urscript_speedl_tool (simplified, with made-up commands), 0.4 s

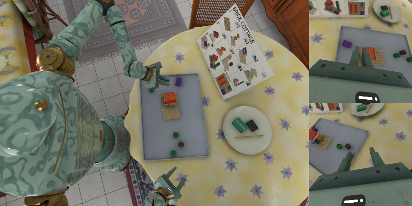R 118 890 -111, 60 63 50, 64 0 -77, 54. L 71 882 338, 76 65 -5, -6 -1 -100, 12. Base. Camera 1039, 1 97 25, 100 -1 0

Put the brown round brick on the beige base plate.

right: speedl(in_tool([0.031, -0.120, 0.197, 0.41, 0.04, -0.32]), a=5)
right: rq_move(130)
left: speedl(in_tool([-0.030, -0.103, -0.036, -0.37, -0.02, 0.30]), a=5)
left: rq_move(228)
set_base([0.000, 0.000, 0.000])
